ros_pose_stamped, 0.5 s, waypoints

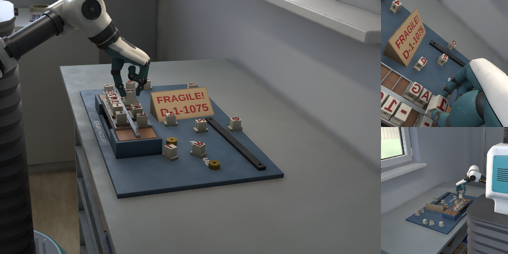R 399 -325 132, 1 0 -100, 100 0 1, 11, tips 15 26 124, 16 59 125, 7 45 63, -10 42 56, -22 42 51. Base. Camera 152 -1426 548, 31 86 -41, 95 -32 5
pose: {position: {x: 0.3995, y: -0.3249, z: 0.1324}, orientation: {x: 0.709, y: 0.706, z: 0.002, w: 0.002}}
gripper: {position: 0.0106}
thumb: {thumb_x: 0.0153, thumb_y: 0.0263, thumb_z: 0.1242}
index: {index_x: 0.0156, index_y: 0.0594, index_z: 0.1251}
middle: {middle_x: 0.0069, middle_y: 0.0446, middle_z: 0.0633}
ring: {ring_x: -0.0104, ring_y: 0.0419, ring_z: 0.0563}
little: {little_x: -0.0219, little_y: 0.0418, little_z: 0.0512}
base: {forward: 0.0000, left: 0.0000, turn_left: 0.000}

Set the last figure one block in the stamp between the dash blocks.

pose: {position: {x: 0.3755, y: -0.3098, z: 0.0972}, orientation: {x: 0.721, y: 0.693, z: 0.001, w: -0.001}}
gripper: {position: 0.0000}
thumb: {thumb_x: 0.0161, thumb_y: 0.0403, thumb_z: 0.1206}
index: {index_x: 0.0177, index_y: 0.0454, index_z: 0.1201}
middle: {middle_x: 0.0068, middle_y: 0.0446, middle_z: 0.0631}
ring: {ring_x: -0.0097, ring_y: 0.0414, ring_z: 0.0564}
little: {little_x: -0.0212, little_y: 0.0410, little_z: 0.0519}
base: {forward: -0.0001, left: 0.0003, turn_left: 0.000}
